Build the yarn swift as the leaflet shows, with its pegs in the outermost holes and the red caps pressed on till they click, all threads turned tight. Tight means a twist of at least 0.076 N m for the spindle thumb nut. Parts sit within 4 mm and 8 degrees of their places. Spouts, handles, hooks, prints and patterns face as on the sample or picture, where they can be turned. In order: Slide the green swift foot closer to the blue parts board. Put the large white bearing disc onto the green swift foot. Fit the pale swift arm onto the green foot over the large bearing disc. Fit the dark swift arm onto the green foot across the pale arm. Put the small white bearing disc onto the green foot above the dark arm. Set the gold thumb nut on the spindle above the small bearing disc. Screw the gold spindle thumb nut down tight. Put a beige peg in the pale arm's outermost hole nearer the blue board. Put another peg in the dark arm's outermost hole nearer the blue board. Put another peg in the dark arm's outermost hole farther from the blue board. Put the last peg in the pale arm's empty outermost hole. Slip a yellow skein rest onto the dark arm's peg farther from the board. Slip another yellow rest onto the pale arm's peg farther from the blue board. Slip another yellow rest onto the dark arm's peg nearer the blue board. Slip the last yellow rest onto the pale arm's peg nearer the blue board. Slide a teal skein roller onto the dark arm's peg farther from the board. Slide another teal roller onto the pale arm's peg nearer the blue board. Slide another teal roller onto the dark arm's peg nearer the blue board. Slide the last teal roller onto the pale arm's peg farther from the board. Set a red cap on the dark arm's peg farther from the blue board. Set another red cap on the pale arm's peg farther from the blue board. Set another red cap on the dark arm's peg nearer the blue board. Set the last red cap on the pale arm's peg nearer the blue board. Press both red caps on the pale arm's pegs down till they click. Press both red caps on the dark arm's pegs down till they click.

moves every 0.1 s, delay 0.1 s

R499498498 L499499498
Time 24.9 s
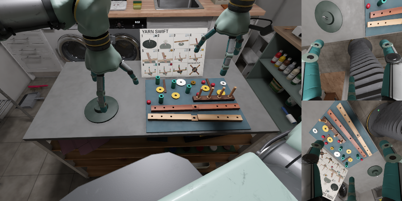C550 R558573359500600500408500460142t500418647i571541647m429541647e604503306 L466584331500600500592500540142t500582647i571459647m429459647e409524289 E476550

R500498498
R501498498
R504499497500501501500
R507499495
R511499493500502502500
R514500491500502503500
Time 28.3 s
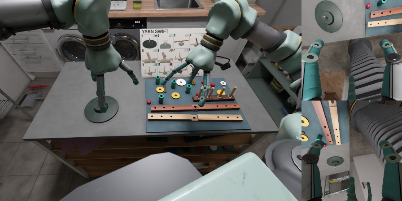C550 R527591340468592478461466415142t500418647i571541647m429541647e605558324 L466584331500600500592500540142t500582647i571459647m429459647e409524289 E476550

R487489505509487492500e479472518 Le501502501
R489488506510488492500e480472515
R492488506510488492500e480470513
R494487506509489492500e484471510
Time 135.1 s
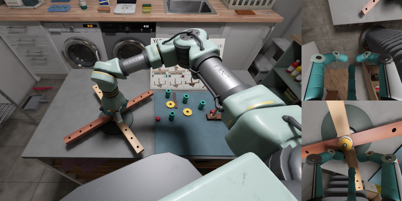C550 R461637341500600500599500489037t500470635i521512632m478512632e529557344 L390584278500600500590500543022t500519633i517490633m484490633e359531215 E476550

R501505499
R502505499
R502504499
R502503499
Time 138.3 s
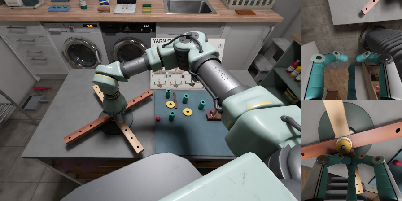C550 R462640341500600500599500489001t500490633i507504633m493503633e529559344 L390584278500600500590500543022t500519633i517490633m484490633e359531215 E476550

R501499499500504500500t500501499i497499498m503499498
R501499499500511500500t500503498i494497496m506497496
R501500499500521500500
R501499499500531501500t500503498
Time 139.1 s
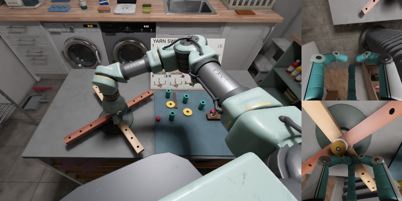C550 R461640340500600500587500451000t500492633i506503634m493503634e529561344 L390584279500600500590500543022t500519633i517490633m484490633e359531216 E476550

R505501508500578500500
R505503509499579500500
R504503507499579500500
R501501501499578500500e501525495
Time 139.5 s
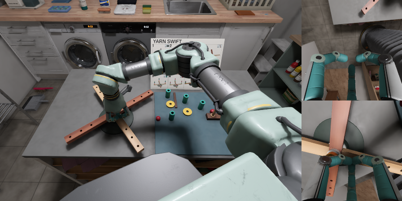C550 R462640342500600501529501404000t500492633i506504634m493503634e531566344 L390584279500600500590500543022t500519633i517490633m484490633e359531217 E476550

R500497497500577500500m506498496
R501497496500577500500
R501498497500577500500
R502499499500577501500
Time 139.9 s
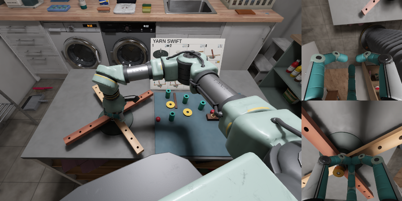C550 R462640341500600500443500418000t500492633i506503634m493503634e532575342 L390584278500600500590500543022t500519633i517490633m484490633e359531215 E476550

R502500501500573500500
R502500502501564500500
R502500504501549500500i494497496m502495497
R501500505501531500500
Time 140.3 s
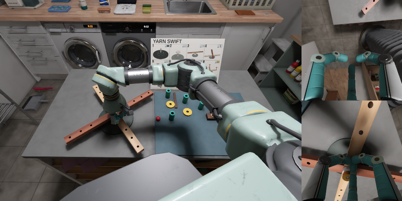C550 R462640340500600500405500470000t500492633i508502635m498506633e532580341 L390584279500600500590500543022t500519633i517490633m484490633e359531216 E476550

Ri493499496
Rm500497498
Ri494499496m499498498
Rt500503498
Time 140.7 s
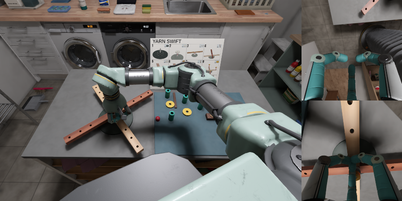C550 R462640341500600501400500497000t500491633i509501634m497502633e532582340 L389584279500600500591500543022t500519633i517490633m484490633e358531216 E476550

R499501502t500503498
Ri495500497
R499498502t500501499i498500498m497500499
R499492502t500493500i506505499m489505500
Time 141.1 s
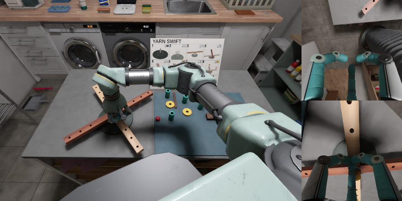C550 R462640341500600501400500498000t500491633i509501634m497502632e532582340 L389584279500600500590500543022t500519633i517490633m484490633e358531216 E476550

R498481503499497500500t500485500i515510499m481510501
R496467504499494500500t500483501i516511500m479512502
R492462507500489500500t500489500i511508500m482513503
R490469510500483500500t500496499m492506500
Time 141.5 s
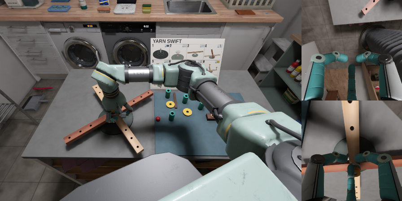C550 R462636341500600500400500496027t500477633i520509633m482509632e532579340 L390584279500600500590500543022t500519633i517490633m484490633e358531215 E476550

R487481513500478500500t500500499i501502500m499502500
R486494515500475500500m502499500
R485501516500475500500i499500500
R487506514499477500500i499500500
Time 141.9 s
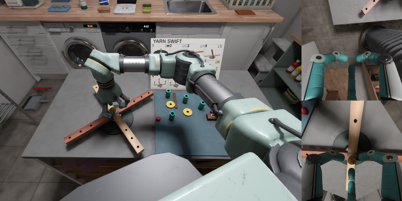C550 R458629345500600500403500477039t500473632i524513633m475514632e529572342 L390584278500600500590500543022t500519633i517490633m484490633e359531216 E476550

R489506511500482500500
R493506507500487500500m501500500
R496505504500485501500t500501500i499500500
R499502502500477501500m501500500
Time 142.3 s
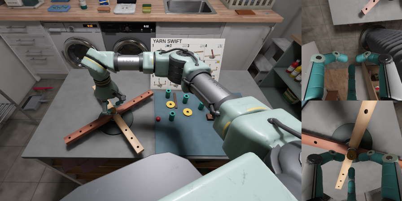C550 R454631348500600500410500457038t500473632i523513633m476513632e524571341 L390584278500600500590500543022t500519633i517490633m484490633e359531215 E476550

R500501501500463501500
R501499500500449500500
R501499499500439500500
R501498499500433500500
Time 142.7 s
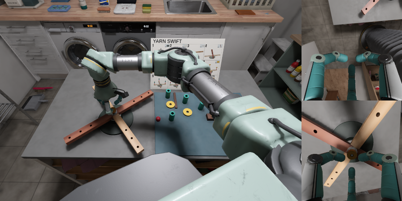C550 R453632349500600500427500431036t500474632i523513633m477513632e523569341 L390584278500600500590500543022t500519633i517490633m484490633e359531215 E476550

R502499499500430500500
R502498499500429501500
R502499499500428501500
R502498499500428501500
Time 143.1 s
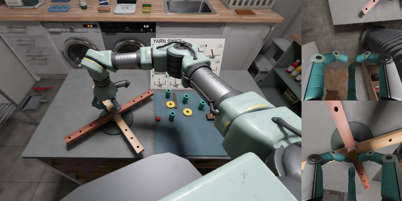C550 R453632349500600500489500401036t500474632i523513633m477513632e523564342 L390584278500600500590500543022t500519633i517490633m484490633e359531215 E476550

R502499500500428500500
R501498500500428500500e495491499
R501499500500433500500
R501498499500441501500
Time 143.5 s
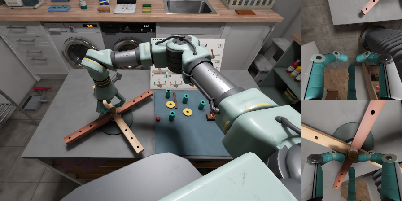C550 R453632349500600500566499425036t500474632i523513633m477513632e522559342 L390584278500600500590500543022t500519633i517490633m484490633e359531215 E476550

R502499499500455501500
hold
R502499499500486500500
hold
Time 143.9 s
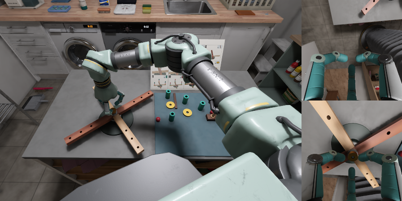C550 R453633349500600500592500461036t500474632i523513633m477513632e522559342 L390585278500600500591500543022t500519633i517490633m484490633e359531215 E476550

R501499499
hold
hold
R502504498
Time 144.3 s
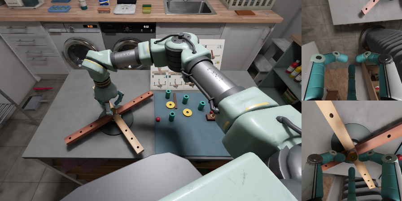C550 R453633349500600500594500465036t500474632i523513633m477513632e522559342 L390585278500600500590500543022t500519633i517490633m484490633e359531215 E476550

R503509497
R504516497
R504520498
R503519499
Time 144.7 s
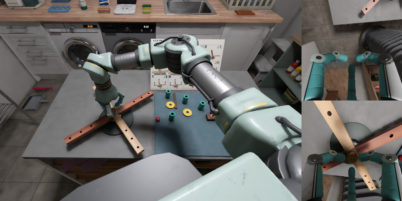C550 R454636349500600499594499465036t500474632i523513633m477513632e522560342 L390585278500600500590500543022t500519633i517490633m484490633e359531215 E476550

R502515499
R501509499
hold
hold
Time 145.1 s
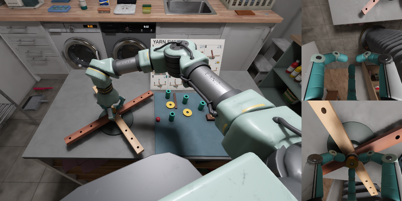C550 R454641348500600499594500465036t500474632i523513633m477513632e522564341 L390585278500600500590500543022t500519633i517490633m484490633e359531215 E476550

R502499499
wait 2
Rt500503500i496498500m503498500
Rt500504500m504498500
Rt500504500i496498500m504498500
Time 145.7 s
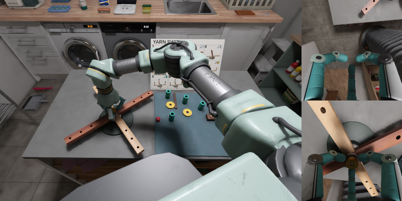C550 R454641348500600500594500465033t500476632i521512633m479512632e522564342 L390585278500600500590500543022t500519633i517490633m484490633e359531215 E476550

Rt500503500i496498500m504498500
Rt500503500i496498500m504498500
Rt500503500i500500499m500500501
Rt500500499i497499498m502499499
Rt500503498i493496496m506496496
Rt500505496i489494494m510494493
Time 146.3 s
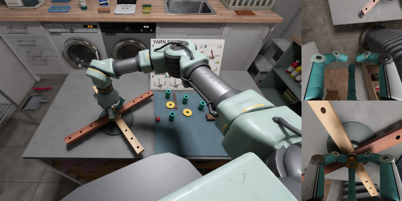C550 R454641349500600500594500465026t500479632i518511633m482511633e522564342 L390585278500600500590500543022t500519633i517490633m484490633e359531215 E476550

Rt500504497i492495495m508496495
R501498499500501500500m507496496
R501498499500508500500
R501499499500516500500
R501499499500527500500
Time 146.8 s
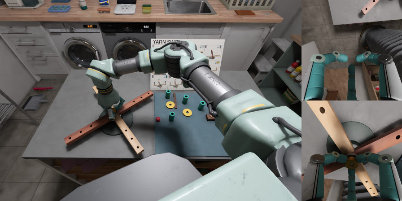C550 R454641348500600499593499462024t500480631i517509632m483510632e522564341 L390585278500600500590500543022t500519633i517490633m484490633e359531215 E476550

R501499499500537500500i492496496
R501499499500551500500t500505498i491496495m509495495
R501499499500562500500t500506497i490495494m510495494
R501499499501571500500
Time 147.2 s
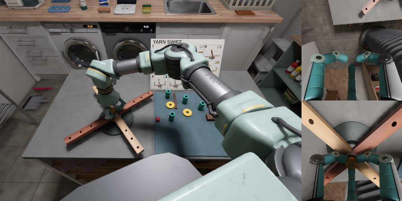C550 R454641348500600499577499436024t500480631i517509632m483510632e522566341 L390585278500600500590500543022t500519633i517490633m484490633e358531215 E476550

R501498499501575500500i489495494
R501498499500577500500
R501498499500578500500
R501498499500578500500e499520495
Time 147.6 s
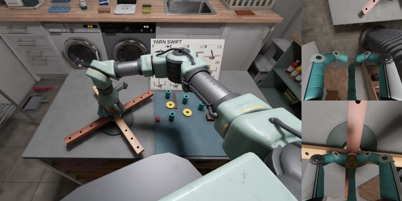C550 R454641348500600500513500401023t500480632i517509632m483510632e523570341 L390585278500600500590500543022t500519633i517490633m484490633e359531215 E476550

R501498499500578499500
R501498499500578500500
R501498499500578500500
R501498499500578500500
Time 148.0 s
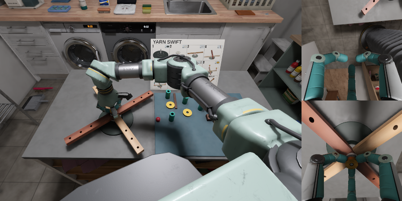C550 R454641348500600500430500429023t500480632i517509632m483510632e524577339 L390585278500600500590500543022t500519633i517490633m484490633e359531215 E476550

R501498499500576500500e497512496
R501498499500569500500
R501498499500558500500
R501498499500539500500
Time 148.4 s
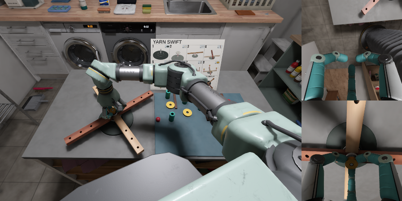C550 R454641348500600500401500490023t500480632i517509632m483509632e524580338 L390585278500600500590500543022t500519633i517490633m484490633e359531215 E476550

R501498499500522500500t500504498i493497496m506496496
Ri491497495m507495495
Rt500505497i490496494m508494495
Rt500507496i489496493m509494494
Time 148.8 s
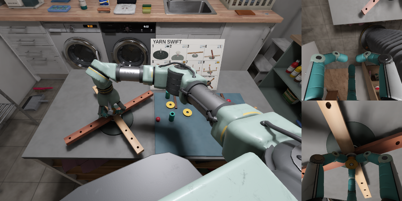C550 R454641348500600500403500523024t500479632i518509632m483510632e524582338 L390585278500600500590500543022t500519633i517490633m484490633e359531215 E476550

Ri489496494
Rt500505498i492497496m507495496
Rt500502499i497499499m503498499
Rt500499500i501500500m499500500
Rt500498500i502501500m498501500
Rt500497500i502502500m497502500
Rt500496500i503502500m497502500
